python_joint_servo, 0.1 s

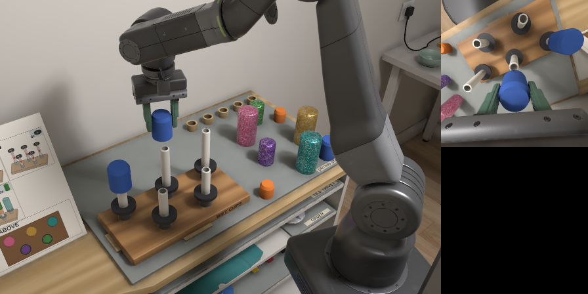R joints -48 34 81 0 65 49, 444 332 236, 0 -1 -100, 0 100 -1, 47. Torso joints 532. Base. Camera -401 497 839, 74 -27 -62, -32 -95 3
arm.servo_j([-0.844, 0.588, 1.421, -0.008, 1.132, 0.847])
arm.gripper.move(0.047)
torso.move(0.532)
base.move(0.000, 0.000, 0.000)

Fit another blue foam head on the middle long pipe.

arm.servo_j([-0.850, 0.583, 1.431, -0.006, 1.127, 0.852])
